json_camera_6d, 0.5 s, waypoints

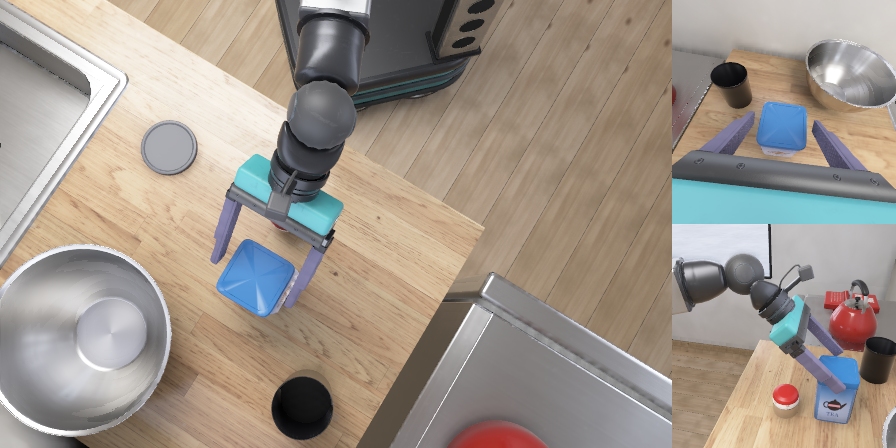R -110 70 794, -35 70 62, -86 -50 7, 108. Camera 1842, 0 -14 -99
{"arm": {"position": [-0.110, 0.070, 0.794], "rotation": [-0.361, 0.509, -0.782, -0.863, -0.499, 0.074], "gripper": 0.108}}

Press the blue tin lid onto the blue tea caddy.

{"arm": {"position": [-0.086, 0.021, 0.740], "rotation": [-0.361, 0.509, -0.781, -0.863, -0.499, 0.074], "gripper": 0.108}}
